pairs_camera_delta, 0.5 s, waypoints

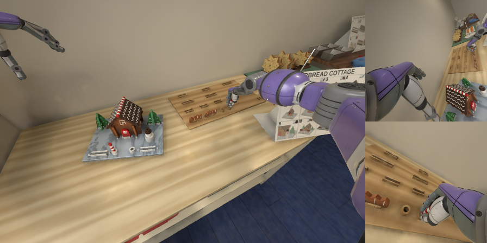R 270 -97 755, 0 70 71, -17 -70 69, 4, tips 15 36 124, 24 53 125, 6 56 125, -10 40 65. L -376 -162 354, 11 51 85, -40 81 -43, 96, tips 15 12 123, 21 -106 124, 4 -106 125, -13 -107 122. Base. Camera 512, 0 -70 -71

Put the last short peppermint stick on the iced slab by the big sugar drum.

R: position x=-33 y=-21 z=-49 rotation rx=+0.1 ry=-2.7 rz=-2.8 grip=-4 thumb thumb_x=+0 thumb_y=+8 thumb_z=-2 index index_x=-1 index_y=-3 index_z=-1 middle middle_x=+0 middle_y=-4 middle_z=-2 ring ring_x=+0 ring_y=+0 ring_z=-6 | L: position x=+0 y=+0 z=+0
